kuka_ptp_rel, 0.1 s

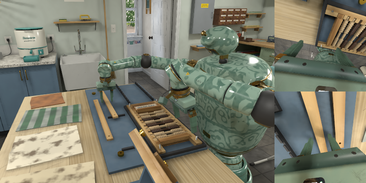R joints 111 50 -99 68 -120 108 -107, 610 -404 914, 1 -1 -100, 100 1 1, 50. L joints 125 41 -91 113 164 -123 116, 410 164 1025, -21 0 -98, 0 -100 0, 110. Torso joints 222. Base. Camera 803 748 1420, -30 -88 -37, -94 33 -1

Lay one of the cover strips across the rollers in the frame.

R: PTP_REL {A1 0.01, A2 0.01, A3 -0.06, A4 -0.12, A5 0.02, A6 0.05, A7 -0.17}
R: GRIP(9.8)
